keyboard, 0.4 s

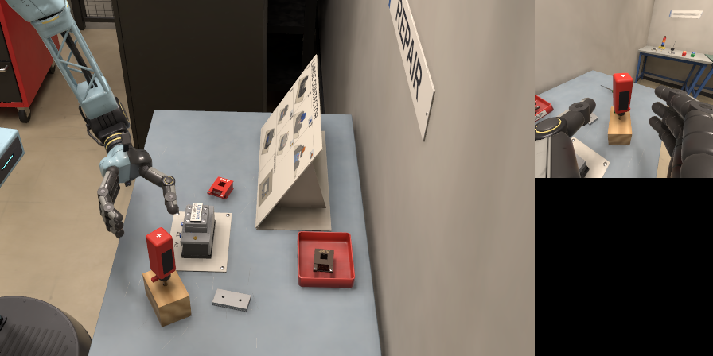R -252 975 1002, 40 26 -88, -91 -1 -42, 96, tips 0 -61 176, 30 59 178, 0 59 179, -30 59 178. Base. Camera 1186, 1 66 75, 100 -1 0

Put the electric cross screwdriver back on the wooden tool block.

> a11 r38 w20 z3
